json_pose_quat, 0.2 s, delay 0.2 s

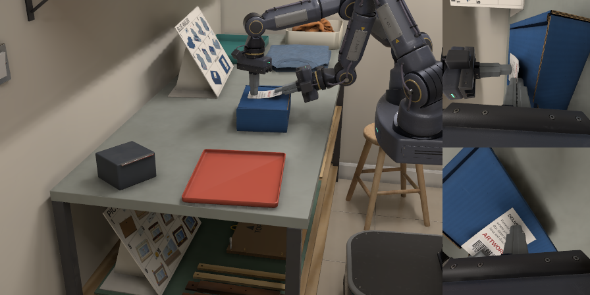R 587 39 920, 0 0 -100, 88 -48 0, 0. L 504 36 921, 95 3 -31, -31 -1 -95, 0. Base. Camera 352 1898 1540, 17 -90 -40, -98 -18 -2
{"right": {"position": [0.587, 0.039, 0.920], "rotation": [0.001, 0.859, 0.512, 0.001], "gripper": 0.000}, "left": {"position": [0.504, 0.036, 0.921], "rotation": [0.422, -0.579, 0.565, -0.410], "gripper": 0.000}, "base": [0.000, 0.000, 0.000]}

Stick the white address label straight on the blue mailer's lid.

{"right": {"position": [0.587, 0.038, 0.916], "rotation": [0.001, 0.859, 0.511, 0.001]}, "left": {"position": [0.504, 0.035, 0.921], "rotation": [0.423, -0.578, 0.565, -0.410], "gripper": 0.010}}
